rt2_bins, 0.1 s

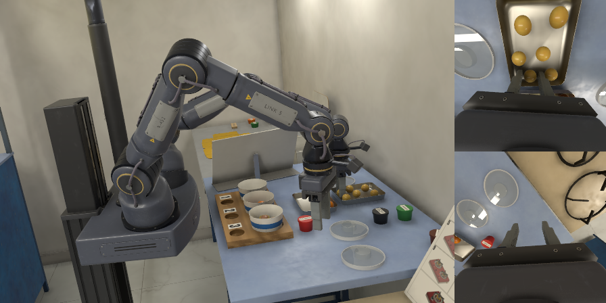R 502 -319 991, 1 1 -100, -50 -86 -1, 49. L 648 103 874, 1 0 -100, 0 -100 0, 33. Base. Camera 329 -1271 1472, -3 96 -29, 99 0 -11

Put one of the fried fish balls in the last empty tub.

0 128 128 128 128 128 128 141 128 128 128 128 128 128 202 128 128 128
